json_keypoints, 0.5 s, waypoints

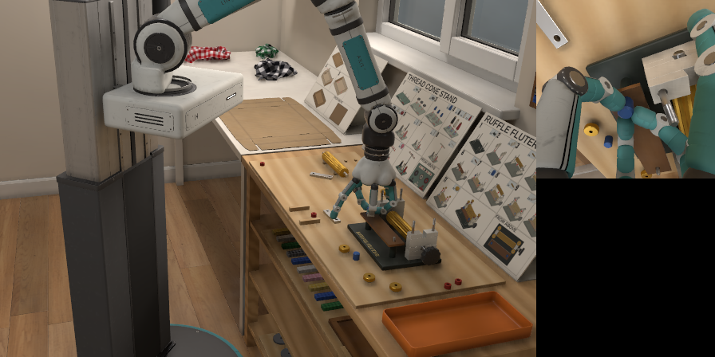R 525 192 71, -1 -1 -100, 80 -60 0, 12, tips 0 -15 132, 89 -29 145, 8 12 132, -8 11 133, -89 -29 145. Base. Camera 838 -1255 792, -35 85 -40, 92 39 3
{"arm": {"points": [526.6, 193.7, 191.1, 512.5, 201.6, 71.2, 538.2, 182.6, 71.2], "thumb": [0.0, -14.7, 132.1], "index": [88.7, -28.7, 144.8], "middle": [8.0, 11.5, 132.2], "ring": [-7.8, 10.6, 133.1], "little": [-89.2, -29.1, 145.3]}, "base": [0.0, 0.0, 0.000]}

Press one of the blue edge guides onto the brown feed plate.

{"arm": {"points": [527.1, 194.0, 221.4, 508.8, 205.0, 101.4, 542.6, 179.8, 101.4], "thumb": [0.0, -19.3, 131.1], "index": [94.0, -30.5, 142.5], "middle": [11.3, 15.7, 131.2], "ring": [-11.2, 15.8, 132.0], "little": [-94.5, -30.8, 142.5]}, "base": [0.1, -0.2, 0.000]}
